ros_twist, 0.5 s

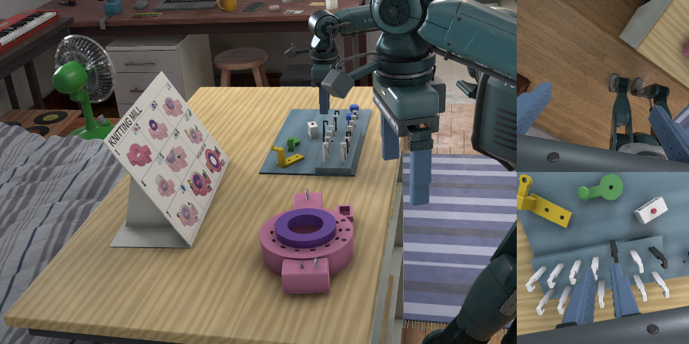R 334 -525 124, 5 -1 -100, -31 -95 0, 18. L 387 331 388, 0 0 -100, 0 -100 0, 110. Base. Camera 608 1077 800, -5 -89 -46, -99 11 -10

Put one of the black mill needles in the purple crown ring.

right_twist: {linear: {x: -0.006, y: -0.027, z: -0.043}, angular: {x: 0.01, y: 0.00, z: -0.05}}
right_gripper: {position: 0.018}
left_twist: {linear: {x: 0.000, y: 0.000, z: 0.000}, angular: {x: 0.00, y: 0.00, z: 0.00}}
left_gripper: {position: 0.110}
cmd_vel: {linear: {x: 0.000, y: 0.000}, angular: {z: 0.000}}
